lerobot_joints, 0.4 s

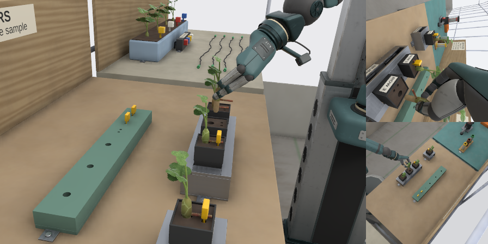R joints 49 1 122 5 -57, 387 -414 979, -11 -66 -75, 99 -12 -3, 1, tips 16 35 124, 16 58 125, 7 44 68. Torso joints 490. Base. Camera 1031 -347 1199, -89 -19 -41, -24 97 5
{"j1.pos": 49.4, "j2.pos": 1.3, "j3.pos": 121.9, "j4.pos": 4.8, "j5.pos": -57.3, "grip.pos": 2, "thumb_x.pos": 15.8, "thumb_y.pos": 34.8, "thumb_z.pos": 123.9, "index_x.pos": 15.8, "index_y.pos": 58.5, "index_z.pos": 125.3, "middle_x.pos": 6.6, "middle_y.pos": 44.2, "middle_z.pos": 68.1, "t1.pos": 489.8, "forward.pos": 0.0, "left.pos": 0.0, "turn_left.pos": 0.0}

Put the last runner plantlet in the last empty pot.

{"j1.pos": 49.4, "j2.pos": 4.0, "j3.pos": 121.2, "j4.pos": 2.6, "j5.pos": -57.4, "grip.pos": 0, "thumb_x.pos": 15.5, "thumb_y.pos": 38.8, "thumb_z.pos": 123.1, "index_x.pos": 16.6, "index_y.pos": 54.7, "index_z.pos": 124.3, "middle_x.pos": 6.5, "middle_y.pos": 44.1, "middle_z.pos": 68.8, "t1.pos": 489.9, "forward.pos": 0.0, "left.pos": 0.0, "turn_left.pos": 0.0}
